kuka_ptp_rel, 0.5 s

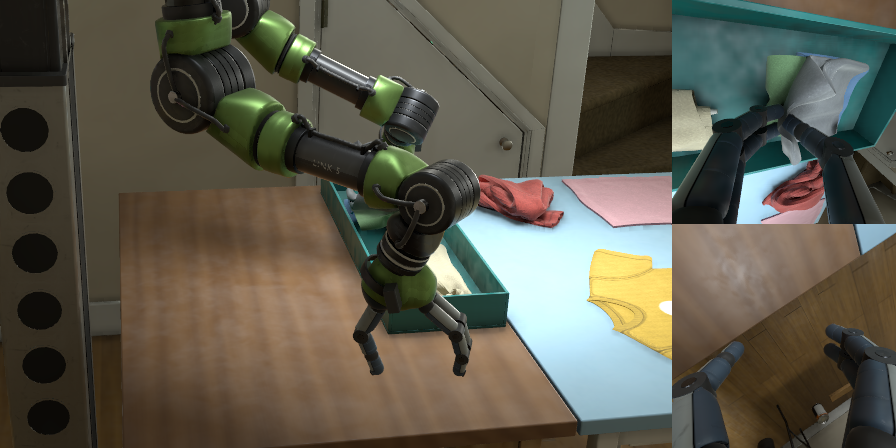R joints 43 1 84 -3 -112 -21, 363 -452 121, 27 1 -96, 88 -42 24, 90, tips 0 -54 146, 12 53 147, -12 52 147. L joints -20 13 54 -53 -90 -60, 491 210 75, 4 29 -96, 2 96 29, 0, tips 0 6 145, 12 -8 147, -12 -8 147. Torso joints 811. Base. Camera 34 -1543 788, 18 90 -39, 98 -18 4

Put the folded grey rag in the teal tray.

R: GRIP(90.3)
L: PTP_REL {A1 -2.85, A2 5.60, A3 -12.99, A4 -0.21, A5 1.31, A6 7.38}
